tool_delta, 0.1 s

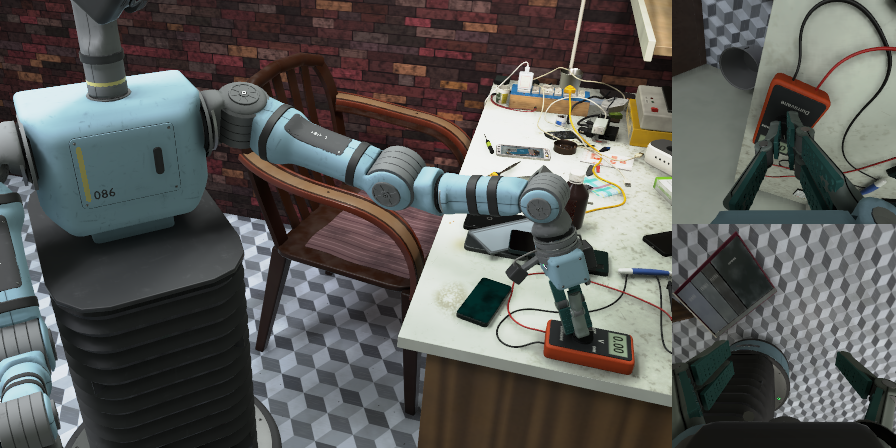R -352 825 541, 0 100 0, -89 0 -45, 120. L 394 691 843, 35 93 -13, -5 16 99, 7. Camera 1476, 0 51 86, 100 -1 0

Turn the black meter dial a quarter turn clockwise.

R500500500500500500500 L500501504499500521498
